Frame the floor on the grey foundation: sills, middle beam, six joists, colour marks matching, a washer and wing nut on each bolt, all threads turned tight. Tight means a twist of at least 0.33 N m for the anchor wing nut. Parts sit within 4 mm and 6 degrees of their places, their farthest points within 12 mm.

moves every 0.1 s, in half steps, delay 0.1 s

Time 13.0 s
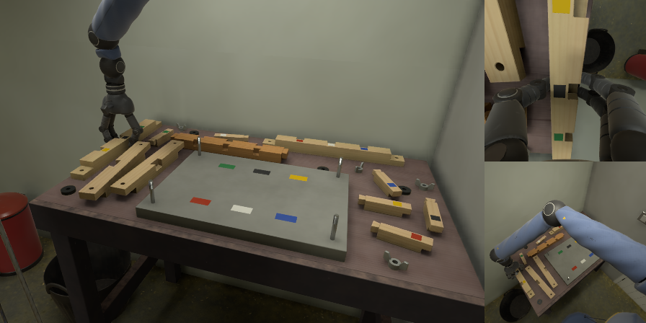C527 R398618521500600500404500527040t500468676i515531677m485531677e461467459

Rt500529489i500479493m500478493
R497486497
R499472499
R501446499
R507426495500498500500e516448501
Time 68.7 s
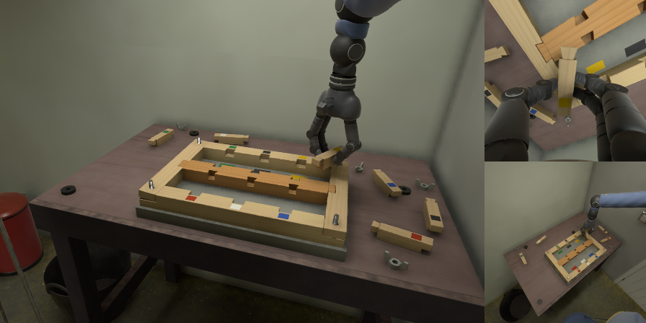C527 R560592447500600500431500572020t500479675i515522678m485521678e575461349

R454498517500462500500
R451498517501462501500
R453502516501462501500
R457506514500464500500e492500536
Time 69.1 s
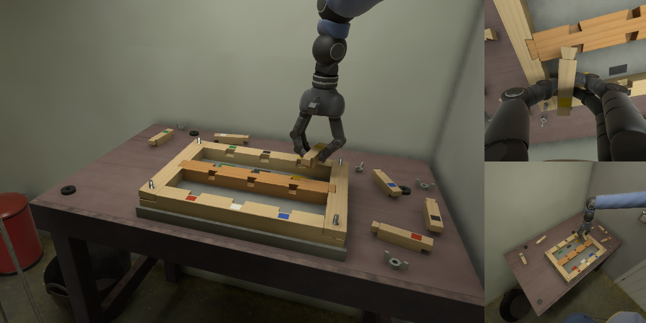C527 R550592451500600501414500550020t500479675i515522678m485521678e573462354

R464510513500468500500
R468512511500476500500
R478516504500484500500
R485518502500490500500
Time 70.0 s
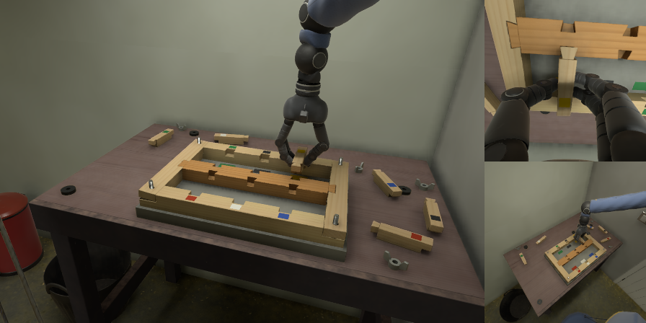C527 R542598455500600500404500529020t500479675i515522678m485521678e571463362

R500506497500500506500
R501512499
R500516497502500504500
R497518500
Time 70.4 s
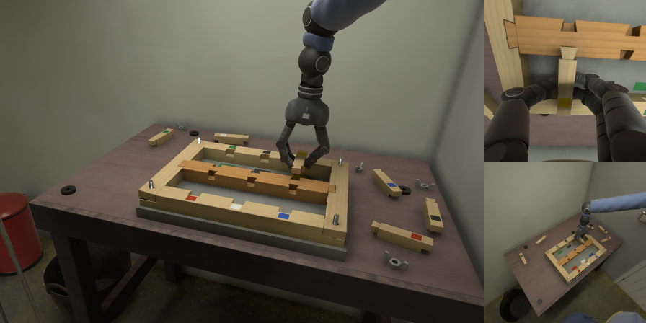C527 R543600455497600500404497528020t500479675i515522678m485521678e571464361

R499516499t500526489i500477491
R496514499
R497512497
R497514497
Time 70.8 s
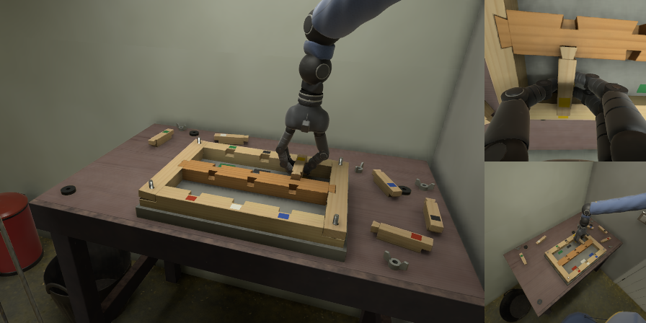C527 R543604455496600501404496528020t500478676i515521678m485521678e571466362

R499516499
R499516499
R499510499
R497504497
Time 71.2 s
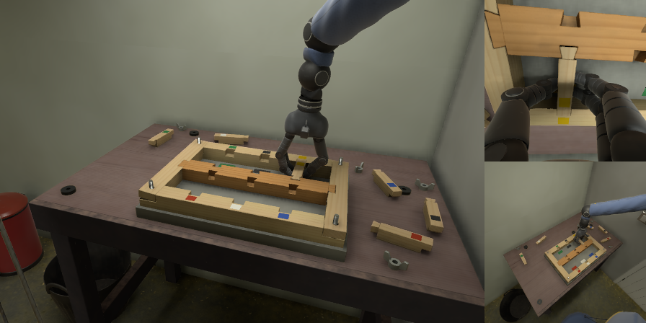C527 R543608455496600501404496528020t500478676i515521678m485521678e571468363

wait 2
R497500497t500514495i500488496m500488496
R497498497t500499500i500499500m500499500
Rt500499500i500501500m500501500
R497496497
R497486497t500499500i500501500m500501500e499492507
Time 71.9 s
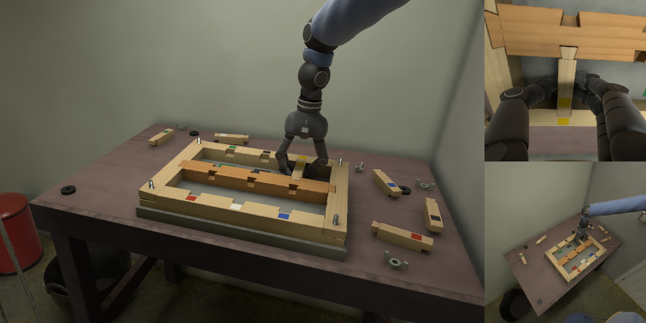C527 R543608455496600501404496528024t500476676i515523678m485523678e571468363

R497472497t500498500i500502500m500502500
R493446499t500487500i500512500m500512500
R484428499t500478500i500521499m500521499
R455424502499500499500t500474501i500526500m500526500
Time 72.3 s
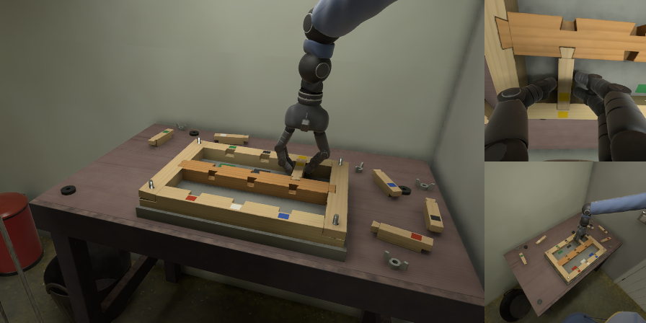C527 R542601454496600501404496529038t500469676i515530678m485529678e571465361

R421436500t500474500i500527500m500527500
R395462501499500499500t500474500i500527500m500527500e490488534
R387482502499500499500t500477500i500526500m500526500
R384496499499500499500t500482500
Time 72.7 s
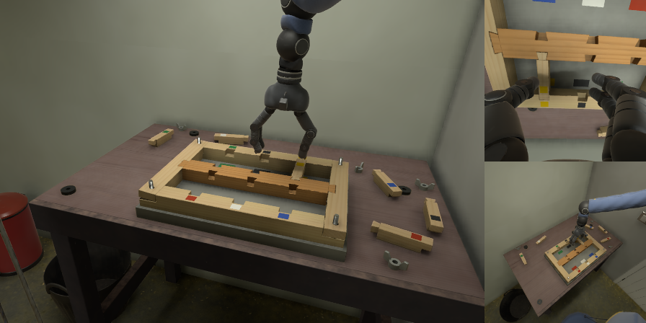C527 R526590455497600501404497529103t500436677i515562679m485562679e571461364

R384498499499500499500
R387500499e474508563
R387500499
R391500500501498499500
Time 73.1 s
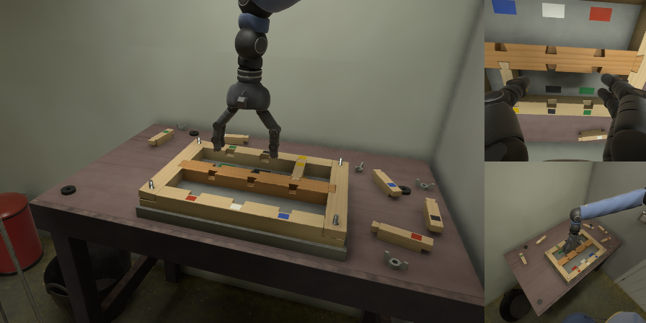C527 R503590455498600500404498529130t500423677i515575678m485575679e566462376

R397504500
R405510500499500499500
R412516498499500499500e464516562
R426522500t500501500
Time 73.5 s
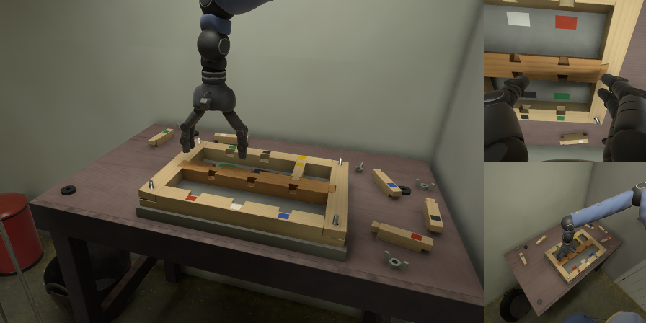C527 R482592455500600500404500528130t500423677i515576678m485575679e559466390

R445524501
R467524497
R486518498
R496510499
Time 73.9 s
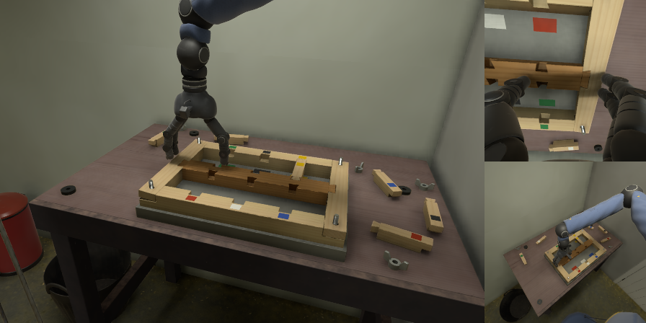C527 R472598455500600500404500528130t500423677i515576678m485575678e553469399

hold
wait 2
R497498497
R497502497
R499506499
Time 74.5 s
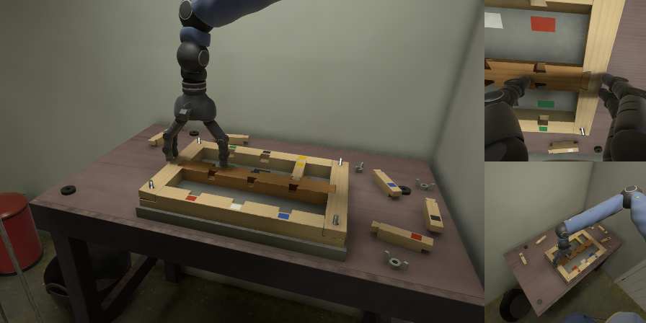C527 R472599456500600500404500528130t500423677i515576678m485575678e553470399

R499508499
R497510497
R497510497
R497514497
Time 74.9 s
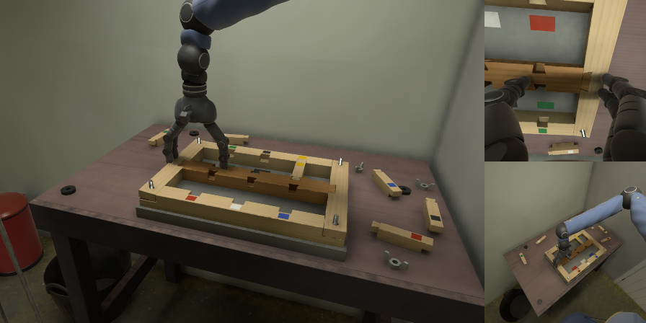C527 R472600456499600500404499528130t500423677i515576678m485576678e553471399

R497516497
R497522497
R497526497
R498530496
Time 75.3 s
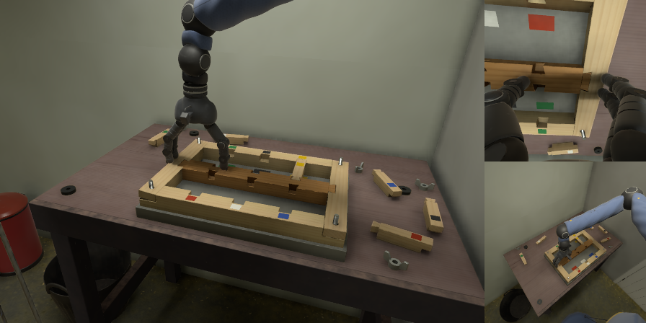C527 R472601456499600501404498528130t500423676i515575678m485575678e553472398

R498534496m500501500
R499498499500500500500i500501500
R499498499499500499500
hold
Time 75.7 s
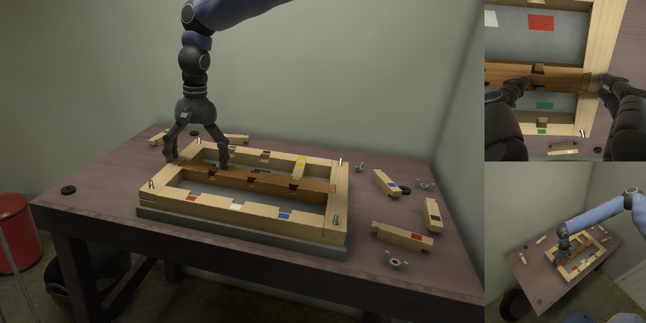C527 R472600456498600501404498528130t500423676i515575678m485575678e554472398

hold
hold
hold
R497504494498500496500
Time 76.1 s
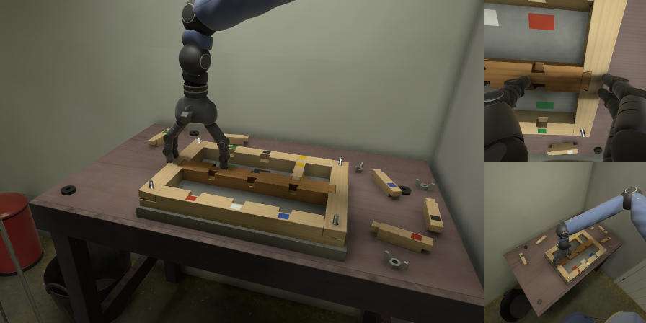C527 R472601456499600501404498528129t500423677i515575678m485575678e554472398

R497506494498500493500
R496510496498500493500
R496514496497500492500
R496518496
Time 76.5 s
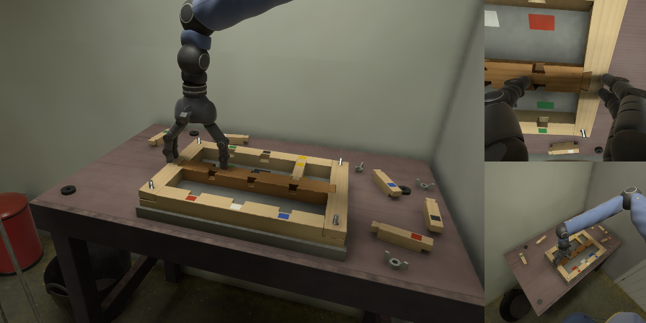C527 R472601456500600501404499529129t500423677i515575678m485575678e553472399

R496522496497498489500i500501501
R497524494495498487500
R497526494
R497526494495500487500m500501501
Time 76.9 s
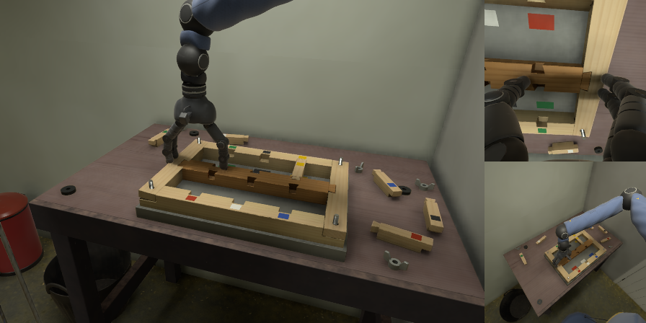C527 R472601456500600501404500528130t500423677i515575677m485575677e553473399

hold
hold
R497522494495500487500
R497516494495500490500i500502502
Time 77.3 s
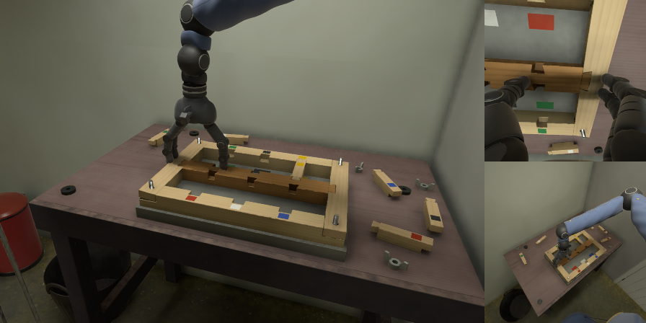C527 R472601456499600501404499528130t500423677i515575677m485575678e553473399

R497510494497500492500
R497504494497500494500m500501501
R497500494498500496500m500501501
R496498496i500502500
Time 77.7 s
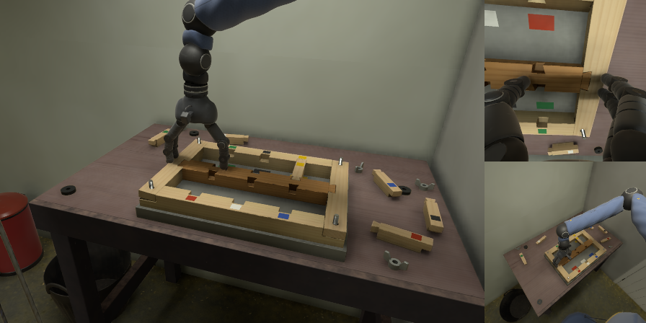C527 R472600456498600501404498528130t500423677i515575679m485576678e554473398

R496498496t500499499
Rt500499500i500502499
R496498496
hold
